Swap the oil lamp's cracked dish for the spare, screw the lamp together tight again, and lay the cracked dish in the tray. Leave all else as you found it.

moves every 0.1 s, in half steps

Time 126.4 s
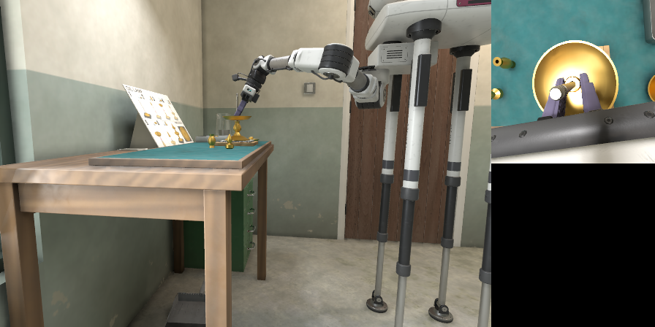C507 R490492556453588502504500600022e570450482

R500504500
R500502500
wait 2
R500502500500500500521
hold
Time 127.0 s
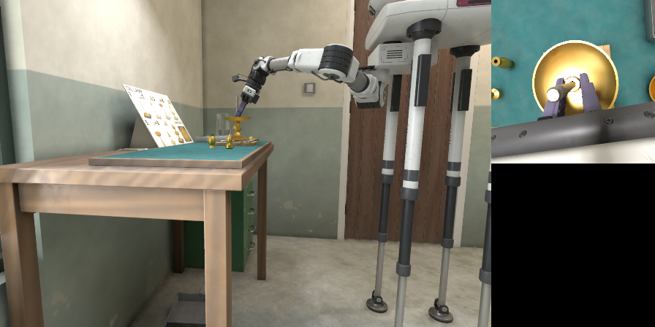C507 R490492556453588502504500600022e569451482

hold
hold
hold
hold
R500494500e497506501
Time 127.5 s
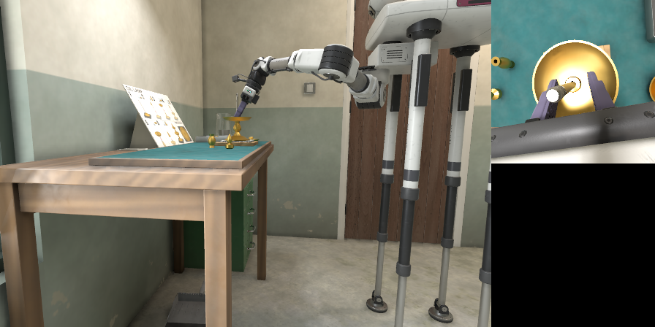C507 R490493556453588502504500600043e569451482

R500484500
R500466500
R502444501
R502428501
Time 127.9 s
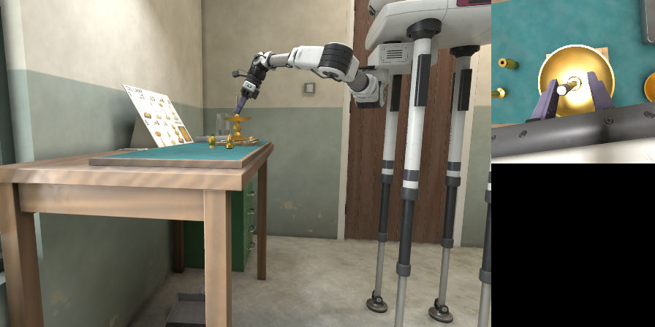C507 R490486556453588502504500600043e569448482

R500418500
R499414502
R499412502
R493418487500500496500
